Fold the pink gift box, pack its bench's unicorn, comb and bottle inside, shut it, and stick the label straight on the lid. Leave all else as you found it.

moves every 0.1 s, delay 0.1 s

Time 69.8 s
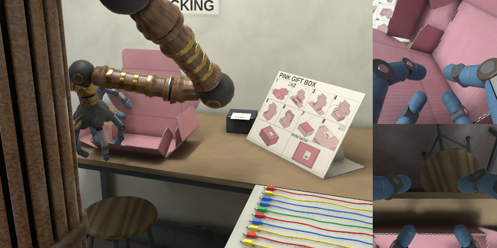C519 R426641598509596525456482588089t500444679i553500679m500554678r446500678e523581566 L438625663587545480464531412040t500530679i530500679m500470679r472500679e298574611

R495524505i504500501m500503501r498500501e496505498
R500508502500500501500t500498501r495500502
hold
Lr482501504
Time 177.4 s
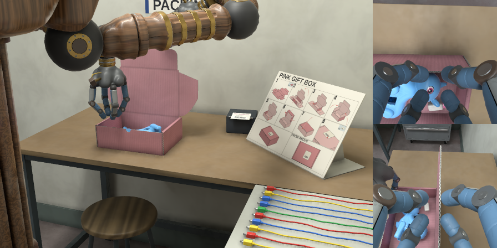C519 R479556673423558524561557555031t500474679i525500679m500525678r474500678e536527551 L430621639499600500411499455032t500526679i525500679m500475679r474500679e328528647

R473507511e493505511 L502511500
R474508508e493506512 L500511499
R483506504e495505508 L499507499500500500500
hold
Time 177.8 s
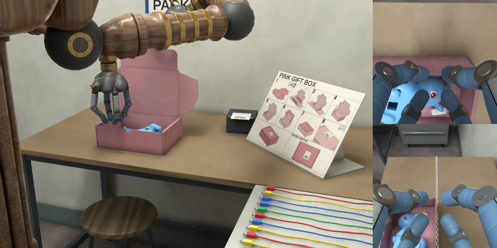C519 R468559678422558526561559553031t500474679i525500679m500525678r474500678e534529555 L431626639500600500410500456032t500526679i525500679m500475679r474500679e330531647

hold
hold
hold
hold
R498499500 L498499500
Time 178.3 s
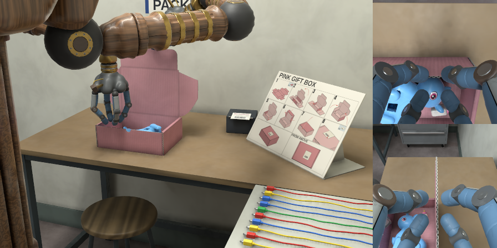C519 R468560678423557526561558553031t500474679i525500679m500525678r474500678e534529555 L431626639500600500410500456032t500526679i525500679m500475679r474500679e330531647

R497499501
hold
R498499500
hold
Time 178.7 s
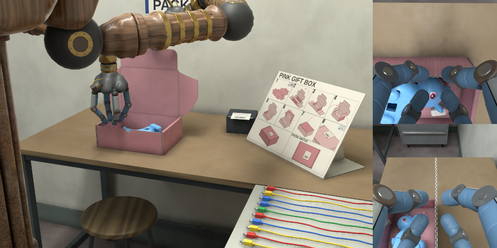C519 R468560679422558526561559553031t500474679i525500679m500525678r474500678e534529556 L431626639500600500410500456032t500526679i525500679m500475679r474500679e330531647

hold
R499501502499500500500 L498510500
R500505504499500501500 L497521500
R499513503499500501500 L497523500
R499519500 L499518500t500497500i497500500m500503500r503500500e502510500
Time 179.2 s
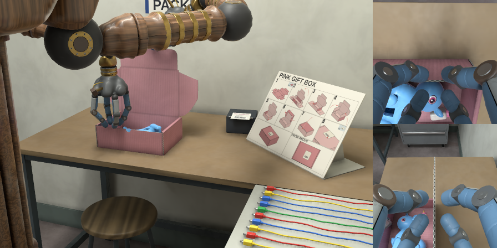C519 R468561680422557526561559553031t500474679i525500679m500525678r474500678e533530558 L430631639500600500410500456032t500526679i525500679m500475679r474500679e330534647

R498521498e498512504 L499510499t500495500i495500500m500505500r505500500
R498519498t500503500i497500500m500498500r502500500e499508502 Lt500495500m500505500r506500500
R498510498t500505500i495500500m500496500r504500500 L499498499t500495500i495500500m500506500r506500500
Rt500505500i495500500 Lt500495500i495500500m500506500r506500500
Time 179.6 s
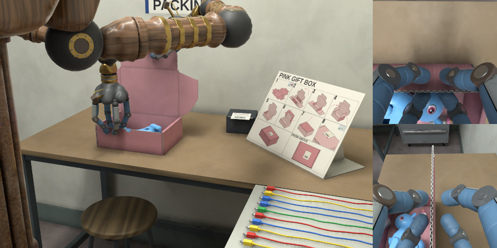C519 R468569680422557525561560552030t500475679i525500679m500525678r474500678e533534558 L430636639500600500410500456024t500522679i521500679m500478679r478500679e330536647

Rt500505500i495500500m500496500r504500500 Lt500495500i495500500m500506500r506500500
Rt500505500i495500500m500496500r504500500 Lt500495500i494500500m500506500r506500500
Rt500505500i494500500m500496500r504500500 Lt500495500i494500500m500507499r507500499
R499499499t500505500i494500500m500495500r505500500 Lt500495500i494500500m500501499r502500499
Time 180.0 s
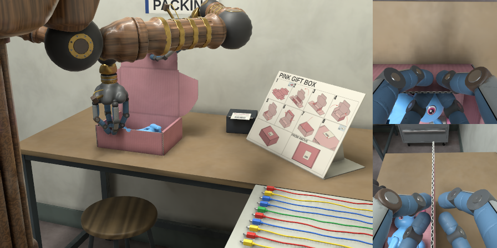C519 R468571680422557525561560552019t500481679i519500679m500520679r479500679e533535557 L430636639500600500410500456012t500516679i516500679m500484680r484500680e330536647

Rt500505500i494500500m500495500r505500500 Lt500499500i494500500
Rt500506499i494500499m500495500r505500500 Lt500492495i488500492m501514492r514501492
Rt500500499i498500499m500495500r505500500 Lt500486491i480500486m501524486r524501486
Rm500495500r505500500 Lt500485490i478499484m501526485r526501484
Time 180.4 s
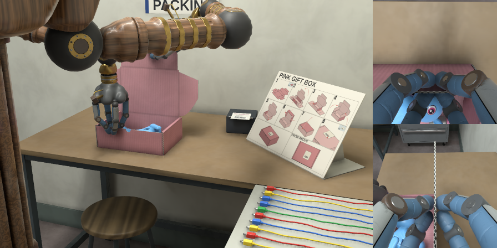C519 R468571680422557525561560552009t500486680i514500680m500515679r484500679e533535557 L430636639500600500410500456007t500513679i512500680m499486679r486499679e330536647

Rm500500499r503500500 Lm501523486r523501486
Rt500511495i486500493m500489493r511501493 Li479499486
R498499499t500519490i475500484m499478485r522501485
R498499498502500499500t500523486i467499477m499469478r530501477
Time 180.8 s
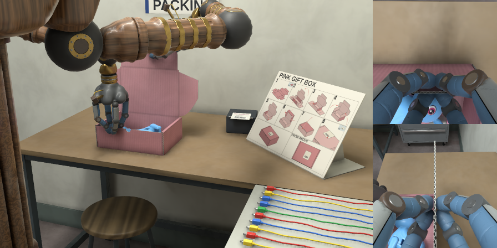C519 R468571680422557525561560552007t500486678i513500679m501513679r487499679e533535557 L430636639500600500410500456004t500512678i511501678m499488678r488499679e331536647

R496501491512500495500r528501479
R493502483524501491500t500520487
R492503476530501489500e524516452
R491506474531500488500i469498478m500472480e521520450 Lt500485491i478498485r523502485
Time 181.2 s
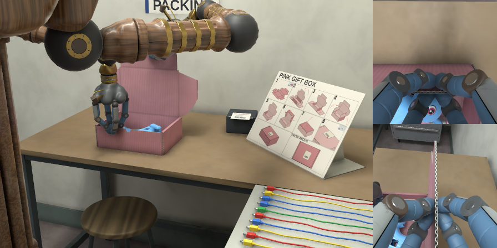C519 R467571677426557536564546561002t500489678i511501678m500511678r489499677e538537548 L430636639500600500410500456004t500512678i511501678m499488678r488499679e331536647

R491510475529500489500e516524454 Lt500483489i475498482m502525483r526502482
R491514476527500490500i469497478r527504480e511529459 Lt500481488i472498480m502528481r529502480
R492518478528499489500r528502480e507535461 Lt500480486i471498478m502530479r530502478
R492522479530499489500e503542462
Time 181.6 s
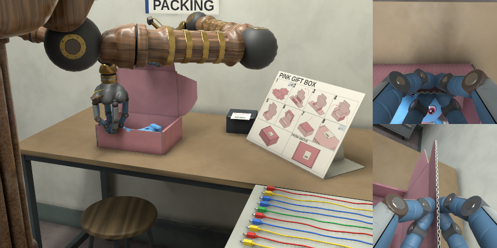C519 R463573667434546559569505572001t500489678i512501679m501511677r490498677e546545528 L430636639500600501410500456003t500511678i511501678m499488678r489499678e331536647

R493525483529500489500e497552466 Lt500480487
R494525487528500489500e490561471
R496523492525500490500m498473481r527501480e486559477 Lt500484489i475498482m502525483r525503483
R497520495520500492500e482557483 Lt500487492i479498486m502521487r521503487
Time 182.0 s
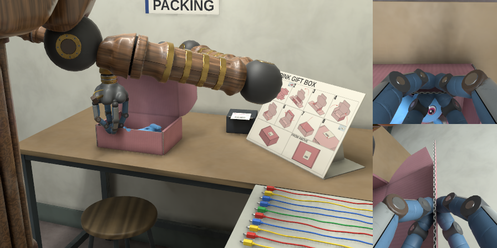C519 R461581660439526575566463566002t500489678i512500679m502511677r490499677e546566512 L430636639500600500410500456003t500511678i511501678m499489678r489499678e331537647

R498518497518500493500t500521486m496473481e475561486
R498518498517501494500e469563487 Lt500486491
R499518500516501494500e463563490 Lr522503486
R499518501515500494500e458561493
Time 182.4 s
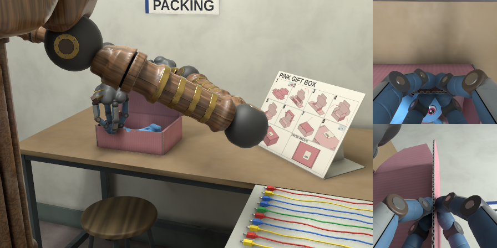C519 R461587659441508581561439550002t500489678i512500679m503511678r491500677e536591504 L430636639500600500410500456003t500512678i511501678m499489678r488499679e331536647

R500518503516500494500e454558497
R500519505517500494500t501521486m493472481e452552502
R501519507517500493500e450547507
R501518508516500493500t501522486m491472481e449541512
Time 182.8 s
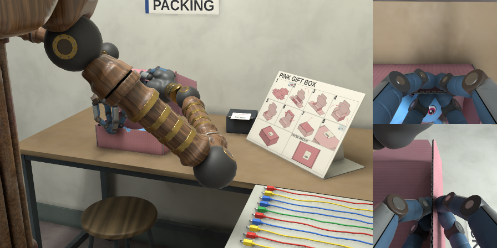C519 R461593660441492581555423532003t500489678i512500679m505512678r491500677e517616501 L430636639500600501410500456003t500511678i511501678m499488678r488499679e331537647

R500511506507500497500t500511493i483499490m496485491r514500491
R498499501492500502500t500499500i499500500m499499500r500499500e516488501
R498489498482500506500i501500500m499500500r499499500e544466498 Lt500488492i482497488m502518489r519503488
R498484497480500507500t500498500m498501500r498499500e552455501 Lt500495497i492499496m501508496r508501496
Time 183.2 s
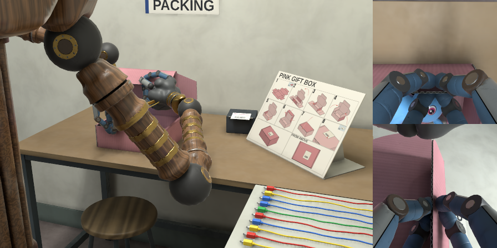C519 R462596662441486580551418523004t500488678i514500680m506513678r491501677e506625503 L430636639500600500410500456004t500512678i511501678m499489678r488500679e331537647

R498483499480500506500t500498499i500500499m498501499r499500499e550450506 Lt500501500i501500500m500499500r500499500
R498483501481500506500t500497500i501500499m498502499r498500500e544449511 Lm500499500r499500500
R498482501481500507500t500491500i508500498m496508499r491500500e536452514 Lt500501499i502499499m500498499r499500499
R500481503480500507500t500488500i513499498m495513499r488500501e527459517 Lt500501499i502499499m500498499r498500499
